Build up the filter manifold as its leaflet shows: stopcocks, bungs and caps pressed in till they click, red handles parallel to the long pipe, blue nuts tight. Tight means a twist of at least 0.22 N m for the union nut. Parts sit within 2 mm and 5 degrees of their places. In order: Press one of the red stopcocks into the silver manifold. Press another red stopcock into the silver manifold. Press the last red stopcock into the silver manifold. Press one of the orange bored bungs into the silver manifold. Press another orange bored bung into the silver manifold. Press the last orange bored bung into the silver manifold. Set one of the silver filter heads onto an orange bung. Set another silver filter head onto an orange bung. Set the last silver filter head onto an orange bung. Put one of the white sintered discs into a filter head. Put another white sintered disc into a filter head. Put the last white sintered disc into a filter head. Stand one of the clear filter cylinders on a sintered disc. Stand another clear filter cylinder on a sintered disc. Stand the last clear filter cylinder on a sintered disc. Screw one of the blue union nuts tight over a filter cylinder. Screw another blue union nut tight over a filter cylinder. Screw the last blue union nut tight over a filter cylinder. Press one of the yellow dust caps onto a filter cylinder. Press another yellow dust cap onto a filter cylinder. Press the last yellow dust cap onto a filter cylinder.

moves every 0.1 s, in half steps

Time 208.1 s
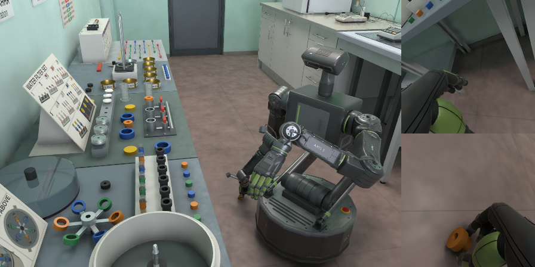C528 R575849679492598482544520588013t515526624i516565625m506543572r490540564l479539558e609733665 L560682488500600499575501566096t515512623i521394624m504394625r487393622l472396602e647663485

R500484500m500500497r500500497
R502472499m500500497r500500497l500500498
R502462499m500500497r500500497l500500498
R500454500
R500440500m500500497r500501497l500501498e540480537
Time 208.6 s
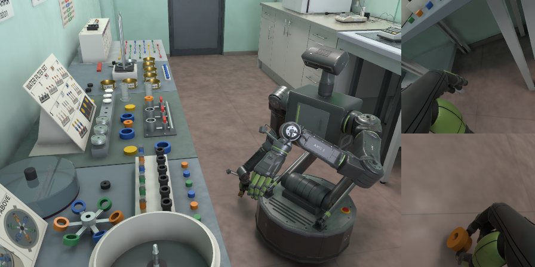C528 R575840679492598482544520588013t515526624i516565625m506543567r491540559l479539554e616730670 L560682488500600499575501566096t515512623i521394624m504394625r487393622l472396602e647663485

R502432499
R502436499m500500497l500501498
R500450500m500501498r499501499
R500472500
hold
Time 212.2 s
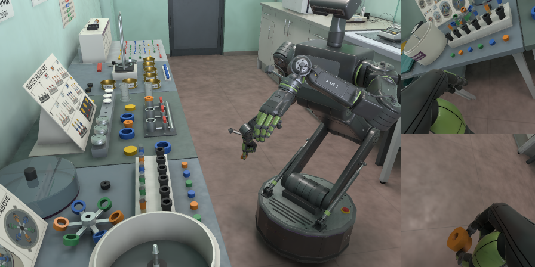C528 R575768679492598482544520587014t515526624i516565625m506545563r490542556l478542551e625670678 L560624488500600500575501566096t515512623i521394624m504394625r487393622l472396602e647607485

R502458499e500460500 L500460500e500460500
R500460500e500460500 L499460498e500460500
R500458500e500460500 L499458498e500460500
R500458500e500460500 L500458500e500460500
R500460500e500460500 L500460500e500460500
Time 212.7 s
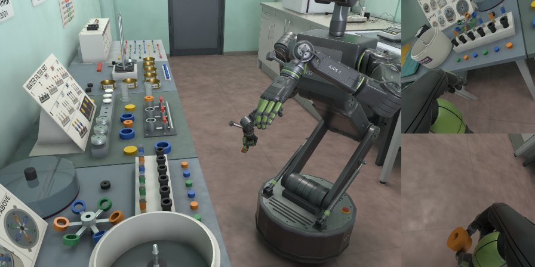C528 R575757679492598482544520587014t515526624i516565625m506545563r490542556l478542551e625658678 L560612488500600500575501566096t515512623i521394624m504394625r487393622l472396602e647596485

R499460498e499460498 L500462500e502460499
R499458498e500460500 L502458499e500460500
R502460499e500462500 L502462499e500462500
R500460500e500460500 L500460500e500460500
R500458500e500460500 L499458498e500460500
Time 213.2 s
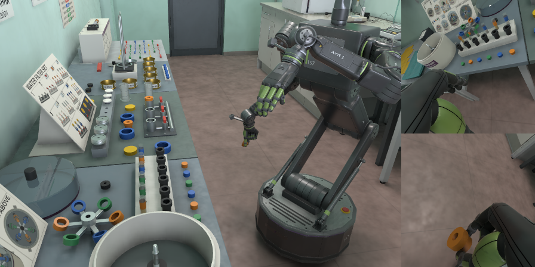C528 R575746679492598482544520587014t515526624i516565625m506545563r490542556l478542551e625647678 L560602488500600500575501566096t515512623i521394624m504394625r487393622l472396602e647584485

R500458500e500460500 L501458497e500460500
R500462500e497460499 L502462499e502462499
R500466500e495462498 L502466499e502464499
R500472500e494466496 L500474500e502468499
R502480499e497476497 L500480500e502478499
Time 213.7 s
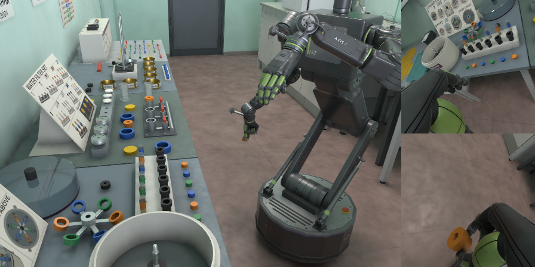C528 R575737679492598482544520587014t515526624i516565625m506545563r490542556l478542551e624637678 L560593488500600500575501566096t515512623i521394624m504394625r487393622l472396602e647574485

R502486499e500488500 L502486499e500488500
hold
hold
hold
hold
hold
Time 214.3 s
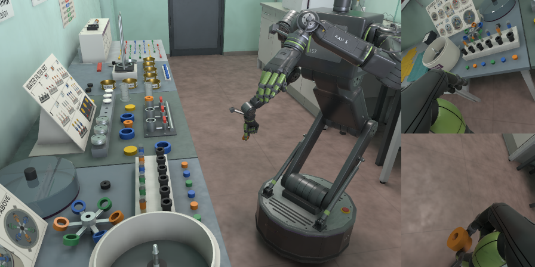C528 R575736679492598482544520587014t515526624i516565625m506545563r490542556l478542551e624635678 L560592488500600500575500566096t515512623i521394624m504394625r487393622l472396602e647573485

R478488491499496504500
R453478480499490511500
R430470473501484516500
R415464468502482518500
R409462464501480521500e467504503
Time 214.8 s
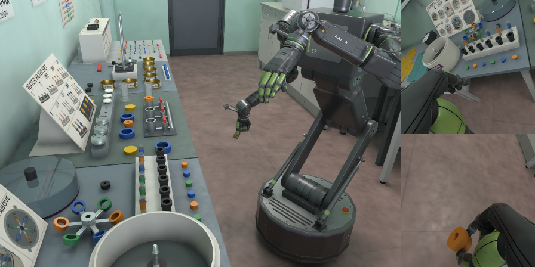C528 R558729673482596481530524592014t515526624i516565625m506545563r490542556l478542551e621636677 L560592488500600500575500566096t515512623i521394624m504394625r487393622l472396602e647573485

R409460464501480521500
R411458463501480521500
R414458458501480521500
R414454453501480523500e465506497
R419452450501478523500e466504499
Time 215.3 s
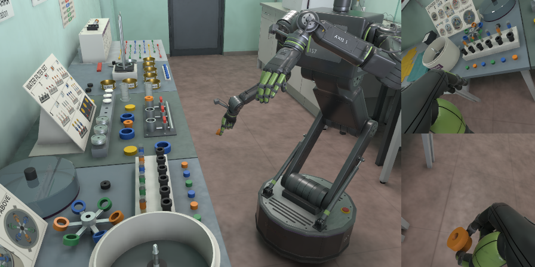C528 R533718661467591477506527596014t515526624i516565625m506545563r490542556l478542551e612638677 L560592488500600500575500566096t515512623i521394624m504394625r487393622l472396602e647573485

R427450447499478522500e469504496
R429448442499478522500e470504491
R434446438501478521500e471504491
R441444433499478522500e473504488
R448444429499478522500e475504488
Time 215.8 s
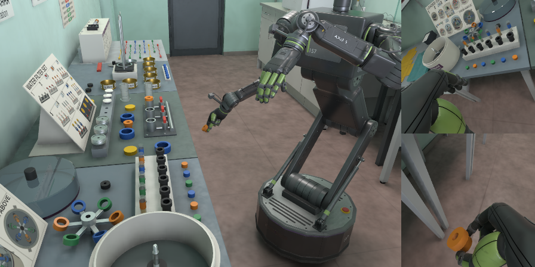C528 R514704643455584468481526595014t515526624i516565625m506545563r490542556l478542551e603639675 L560592488500600500575500566096t515512623i521394624m504394625r487393622l472396602e647573485

R455442425499478522500e476506487
R464444421498476520500e478506486
R471444417496476520500e480506484
R478444412496476518500
R488446409495476516500
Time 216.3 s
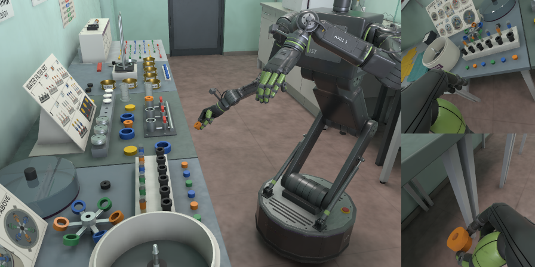C528 R505688619449574456456522587014t515526624i516565625m506545563r490542556l478542551e597641670 L560592488500600500575500566096t515512623i521394624m504394625r487393622l472396602e647573485

R498448408495476516500
R505450410495476516500e489504480
R511450409493476517500e489504480
R518452409493476515500e493506479
R528452408492476513500e496506476
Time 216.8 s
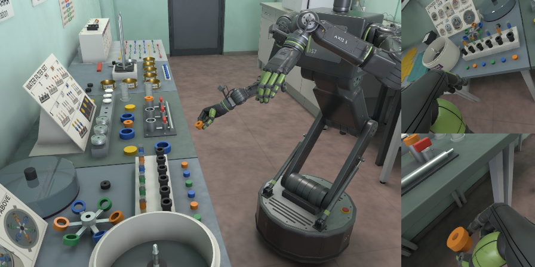C528 R507676596450564442436518575014t515526624i516565625m506545563r490542556l478542551e595642664 L560592488500600500575500566096t515512623i521394624m504394625r487393622l472396602e647573485

R533452412491478511500e499506477
R540454412491476511500e502506476
R545456415491476511500e504506475
R548456418491478511500e504506475
R550456419491478510500e504506473
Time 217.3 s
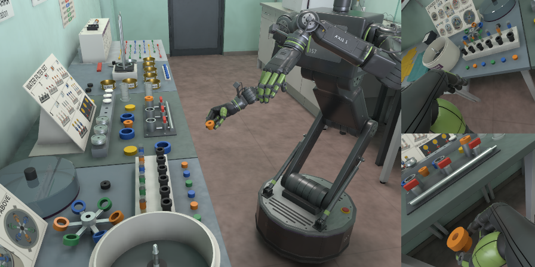C528 R518663571458554427420515558014t515526624i516565625m506545563r490542556l478542551e595644657 L560592488500600500575500566096t515512623i521394624m504394625r487393622l472396602e647573485

R554454422491478510500e504506475
R557454425491476510500e505504477
R561452431489476510500e506504479
R566452433489478510500e491502486
R570450438488478508500e479498488
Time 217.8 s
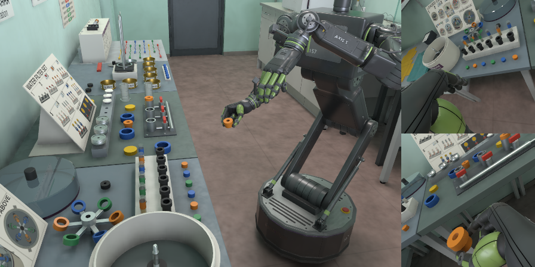C528 R536649548472543414407511536014t515526624i516565625m506545563r490542556l478542551e596645651 L560592488500600500575500566096t515512623i521394624m504394625r487393622l472396602e647573485

R571450442488478508500e489500487
R574450445488478508500e487500486
R575450449488478508500e480498484
R576448451488478508500e485498480
R576448451488478508500e476496474
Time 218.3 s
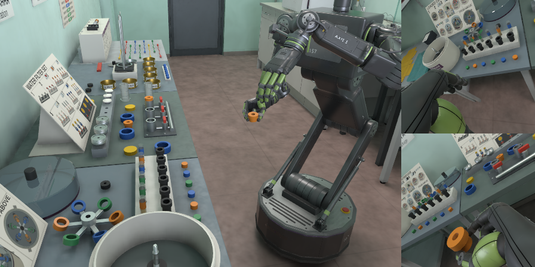C528 R556636534486532406402507517014t515526624i516565625m506545563r490542556l478542551e592645646 L560592488500600500575500566096t515512623i521394624m504394625r487393622l472396602e647573485

R574450451488478508500e479498469
R571454454490480508500e493500467
R559460463491484505500
R542470475493488504500
R521486488497492503500
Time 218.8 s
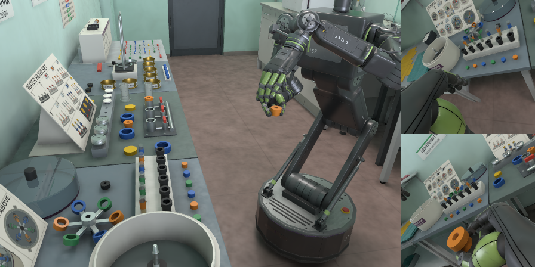C528 R574624522500523403400501500014t515526624i516565625m506545563r490542556l478542551e591645638 L560592488500600500575500566096t515512623i521394624m504394625r487393622l472396602e647573485

R506494498
hold
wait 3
R499498504
hold
Rt503519494r500501500
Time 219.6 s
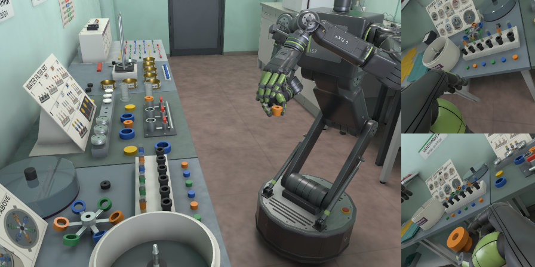C528 R574624522501523403400501500014t515526624i516565625m506545563r490542556l478542551e590645638 L560592488500600500575500566096t515512623i521394624m504394625r487393622l472396602e647573485

hold
hold
B502499498
B508497493
R499498503 B516494486
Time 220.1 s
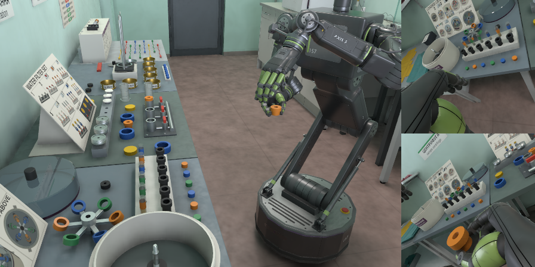C528 R572624523500523403400501501013t517527624i516565625m506545563r490543556l478542551e589645638 L559591488499600500576501565096t515512623i521394624m504394625r487393622l472396602e645573484

B525491479
R494500500499500498500 B533488472
B540485466
B545482461
B550480456
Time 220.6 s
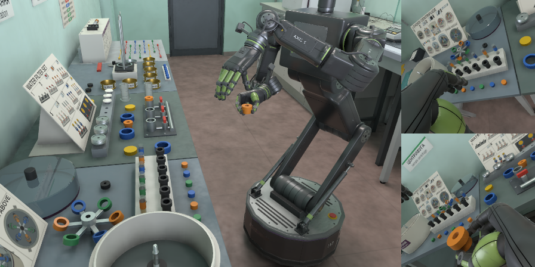C528 R548623525490523403401502510013t517527624i516565625m506545563r490543556l478542551e574645638 L531592492500600500582501557096t515512623i521394624m504394625r487393622l472396602e612573479

Rt501518495 B554478453
B557477450
B558476450
B558476450
B557477450
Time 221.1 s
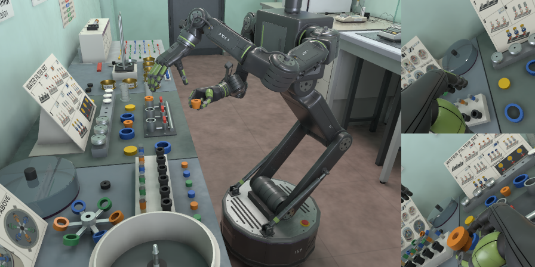C528 R497624538471523407405502531014t516527624i516565625m506545563r490543556l478542551e549645643 L474592509500600500592500539096t515512623i521394624m504394625r487393622l472396602e556573480

R501498504 B554479453
B550480456
B546481460
B540484466
B533487471
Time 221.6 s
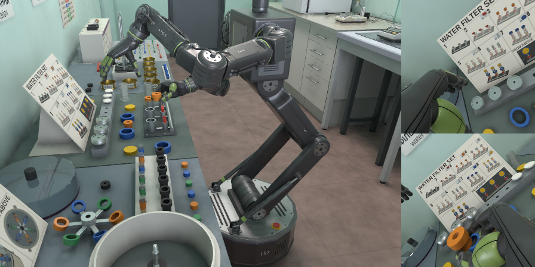C528 R460624555456523413411502546014t516527624i516565625m506545563r490543556l478542551e529645650 L433592531500600500597500524096t515512623i521394624m504394625r487393622l472396602e509573488

B526490477
Rt500519495 B518494485
B510497492
hold
hold
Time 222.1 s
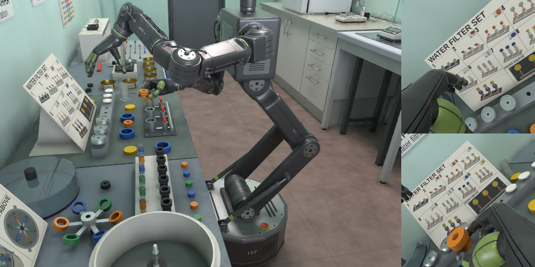C528 R449624562451522416414502550014t515527624i516565625m506545563r490543556l478542551e523645654 L420592540500600500598500519096t515512623i521394624m504394625r487393622l472396602e494573492

hold
hold
hold
hold
hold
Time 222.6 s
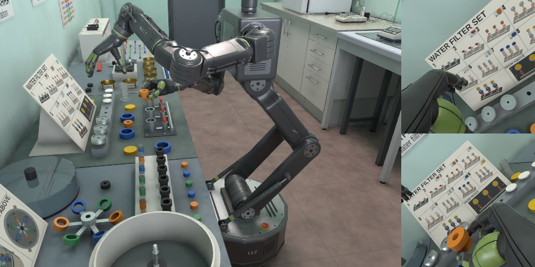C528 R449624562451523416414502550014t515527624i516565625m506545563r490543556l478542551e522645653 L421592539500600500598500519096t515512623i521394624m504394625r487393622l472396602e494573492

hold
hold
hold
hold
Li501500500r500508501l500501501
Li502500500m501500500r500538496l502520507
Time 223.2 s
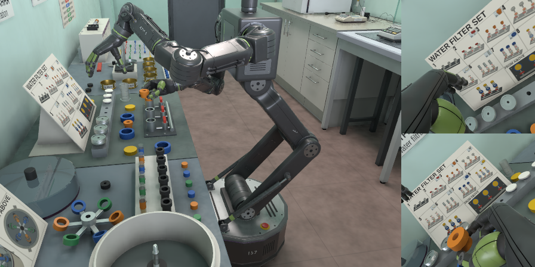C528 R450624562451523416414502550014t515527624i516565625m506545563r490543556l478542551e523645653 L421592539500600500598500519096t515512623i522395624m504394625r487398622l472397603e494573492

Lm502500500r502563471l505552498
Li502500500r502554450l507563471
Lr502527451l505542452
Lr501505472
Ll501500484
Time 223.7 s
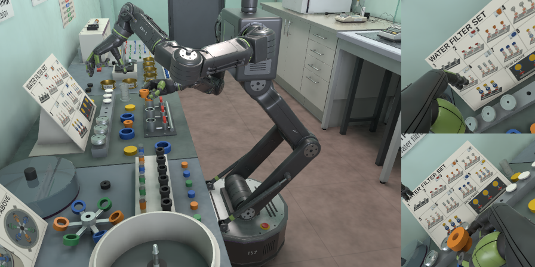C528 R450624562451523416414502550014t515527624i516565625m506545563r490543556l478542551e523645653 L421592539500600500598500519096t515512623i524395624m506394625r490460568l478462563e494573492

Ll501500498
L511502509500494500500t500489501i500515501m500512500r500500499l500499497
L525508519500482500500t500488501l500499497
L541516533500468500500t500487501i500513500m500512500
L558522546500456500500t500488500i500510500m500512500e483500525
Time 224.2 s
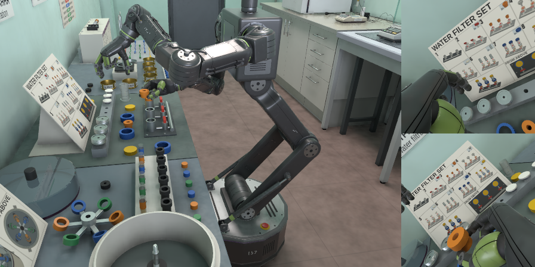C528 R450624562451523416414502550014t515527624i516565625m506545563r490543556l478542551e523645653 L426594543499600500595501532078t515500624i524410625m506406625r490460566l479461560e493574494

L567526553499448498500t500487500i500510500m500512500e476476534
Rt503519494 L570528556499444498500t500489500i500505500m500511500e472462541
Re497500499 L569528554499444498500t500496500i500504500m500505500e473450545
L566524551499448498500t500498500e475424551
L555528538499458496500t501488499i499508500m500506499r500499498l500500498e482432546
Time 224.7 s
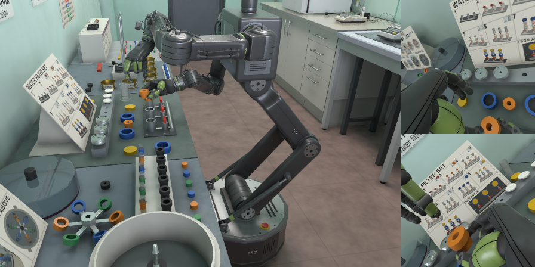C528 R450624562451523416414502550013t516527624i516565625m506545563r490543556l478542551e522645653 L445603558499600500565500576053t515488624i524420626m506419625r490460566l479461560e487563504

L536524524499472498500t500496500i500502500m500503500r500500499l501500500e490458531
L518520511499486498500t500501500i500499500m501500500r500500501l500500501e494482519
L508508504499494498500r500500501l500500501
L503500501m500498500
hold
hold
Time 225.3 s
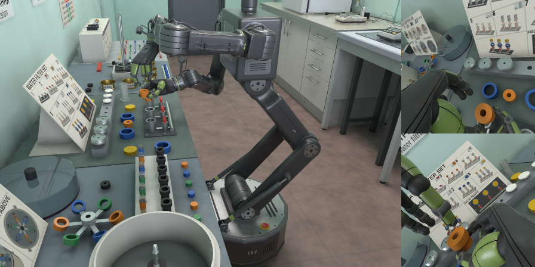C528 R450624562451522416414502550013t516527624i516565625m506545563r490543556l478542551e522645653 L449607560500600500557500582051t515486624i524420626m506420625r490460566l478461560e485557509

hold
hold
L503496501
hold
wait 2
L503512503499500503500e499492504
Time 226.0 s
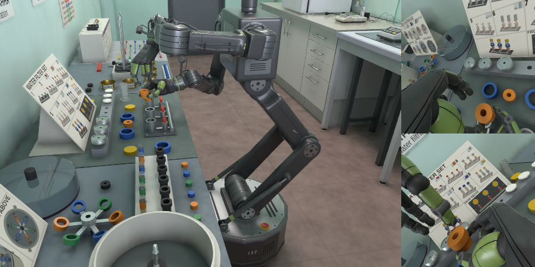C528 R450624562451522416414502550013t516527624i516565625m506545563r490543556l478542551e522645653 L449607561500600500557500582051t515486624i524420626m506420625r490460566l478461560e485557509

Rt501518495 L504528505497500503500e498486511
L504532505497500503500e498484511
L501530504e498488511
L503528501498500501500e499488509
L502522499e498496507
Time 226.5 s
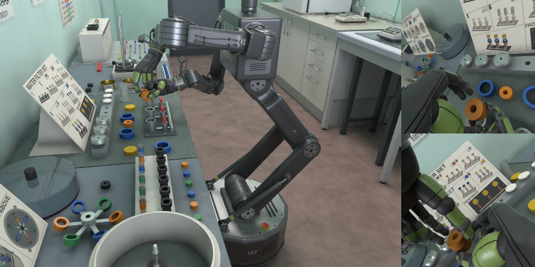C528 R450624562451523416414502550014t516527624i516565625m506545563r490543556l478542551e522645653 L449615561498600497557503582051t515486624i524420626m506420625r490460566l478461560e485553512

L502512499e499500503
hold
hold
hold
Lt500494500i500505500m500505500
hold
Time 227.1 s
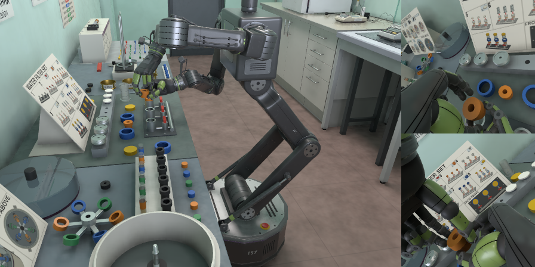C528 R450624562451522416414502550014t516527624i516565625m506545563r490543556l478542551e522645653 L449617561498600497557503582047t515484624i524422626m506422625r490460566l478461560e484553512

Li500505500m500505500
Lt500496500i500506500m500505500
Lt500496500i500506500m500505500
Lt500496500i500506500m500505500
Lt500496500i500501500m500505500
Lt500501500m500505500
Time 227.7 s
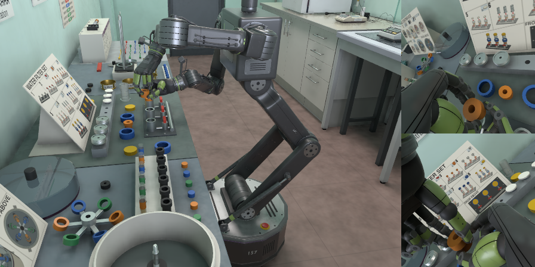C528 R450624562451523416414502550014t515527624i516565625m506545563r490543556l478542551e522645653 L449617561498600497557503582034t515478625i524429626m506430625r490460566l478461560e484553512

Lt500499500i500503500m500501500
Lt501480495i499513497m500508497r500500498l501500499
Lt503464487i498519494m500515493r500500497l501500497
Lt503463486i497520494m500516493
Li497520493m499517493r500500497l501500497
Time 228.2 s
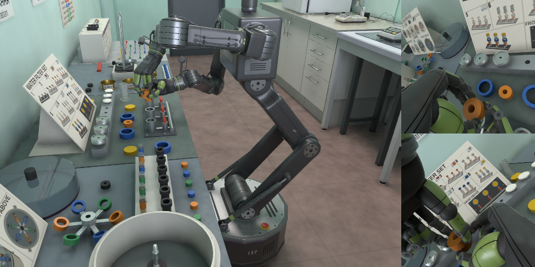C528 R450624562451522416414502550014t516527624i515565625m506545563r490543556l478542551e522645653 L449617561498600497557503582029t515475624i524431626m506432625r490460563l479461557e484553512

Lt504462485i497522493m499519493r500500497l501500498
Lt505458481i497525491m499521491l500500498
Lt505457480i496525491r500500497l500500498
Lt506455478i495526491m500522490l500500498
Rt501514496i502485495 Lt506453476i495527490m500523489r500499497l500499498
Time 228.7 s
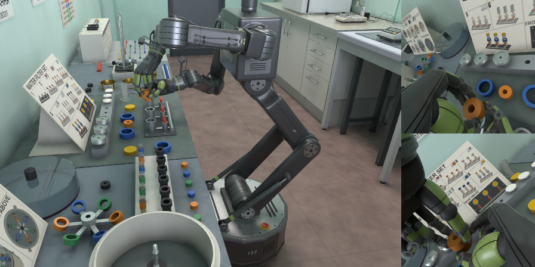C528 R450624562451522416414502550014t515527624i515565625m506545563r490543556l478542551e522645653 L449617561498600497557503582028t515475624i525431626m506432625r490460559l479461554e484553512

Rt500505499i500495499 Li496528489l500499498
Rt500499500i500501500 Lm499524488r500499498l500499498
Rt500497500i500503500 Lr500499498
Rt500495500i501505500
Rt500488500i501513500m500499505r500499502l500498504
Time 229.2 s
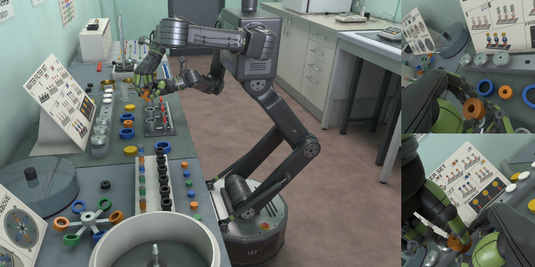C528 R450624562451522416414502550020t515522624i515570625m506545563r490543556l478542551e523645653 L449617561498600497557503582027t512474624i529433625m506432625r490459556l478459551e484553512

Rt500491500i500511500m500498507r500498506l500499503 Lt511453475r499498499l500499499
Rt500495500i500507500m500499508r500499504l501498506
Ri499501500m500500506
Rm500500504r500498503l500500503
Rm500500503r500498504l500500502 Lt511453475i491527489
